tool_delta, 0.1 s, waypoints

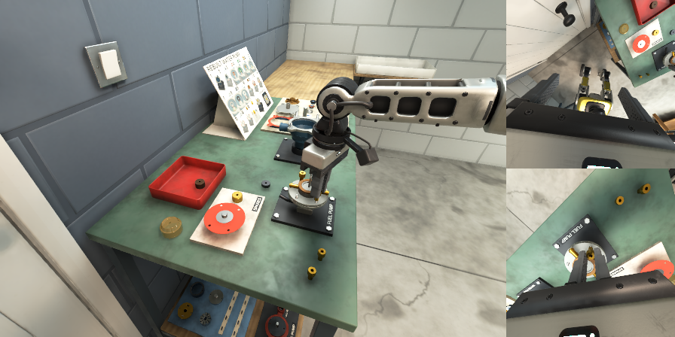R 148 351 404, 0 100 0, -69 0 -72, 15. L -267 2 163, 0 100 0, 91 0 42, 110. Base. Head -25 36. Camera 459, 0 59 81, 100 0 0

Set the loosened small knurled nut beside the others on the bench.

R500500483500500501494 B499500500 E502498
